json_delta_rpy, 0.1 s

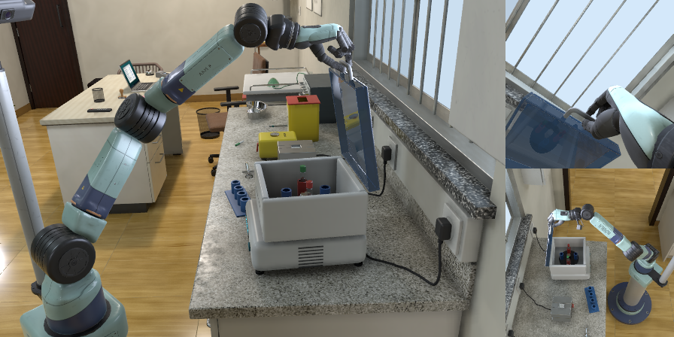R 425 573 472, 38 45 -81, 52 61 59, 0, tips 15 38 124, 17 54 125, 6 43 72, -10 40 64, -22 39 58. Camera 1037 -322 666, -67 64 -38, 70 71 -5

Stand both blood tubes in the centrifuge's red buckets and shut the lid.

{"arm": {"position": {"x": -11.8, "y": -13.4, "z": -4.9}, "rotation": {"roll": 0.2, "pitch": -0.2, "yaw": 0.0}, "middle": {"middle_x": 0.0, "middle_y": -0.1, "middle_z": -1.5}, "ring": {"ring_x": 0.0, "ring_y": 0.0, "ring_z": -1.0}, "little": {"little_x": 0.5, "little_y": 0.9, "little_z": -1.6}}}
